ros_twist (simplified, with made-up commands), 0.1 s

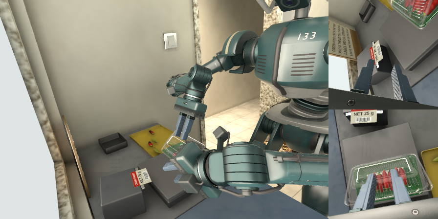R 458 -136 144, 47 -1 -88, -1 -100 0, 26. L 585 4 137, 13 -85 -51, -39 43 -81, 32. Base. Camera 780 341 438, -47 -82 -32, -84 52 -12

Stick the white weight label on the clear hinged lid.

right_twist: {linear: {x: -0.069, y: 0.004, z: -0.091}, angular: {x: 0.00, y: -0.16, z: -0.01}}
right_gripper: {position: 0.026}
left_twist: {linear: {x: 0.089, y: -0.126, z: -0.038}, angular: {x: 0.18, y: -1.23, z: -0.59}}
left_gripper: {position: 0.032}
cmd_vel: {linear: {x: 0.000, y: 0.000}, angular: {z: 0.00}}
